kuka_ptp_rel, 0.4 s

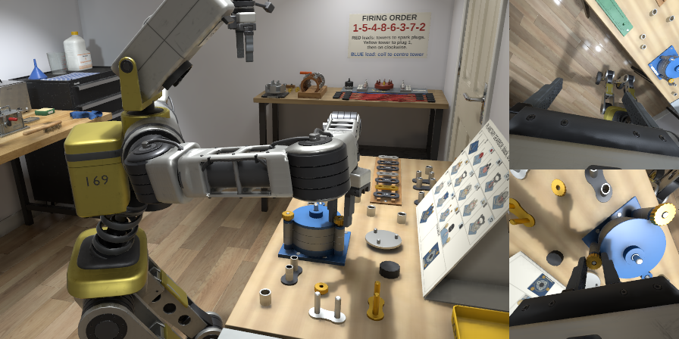R joints 102 42 -99 105 -82 87 -152, 432 -161 921, 0 0 -100, -57 82 0, 27. L joints -10 133 42 84 134 -115 24, 339 340 1229, 0 0 -100, 0 -100 0, 110. Torso joints 343. Base. Camera 54 -972 1366, 21 91 -35, 97 -24 -3

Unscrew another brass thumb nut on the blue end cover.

R: PTP_REL {A1 0.02, A2 -0.01, A3 -0.03, A4 -0.01, A5 0.01, A6 0.00, A7 1.09}
R: GRIP(41.8)
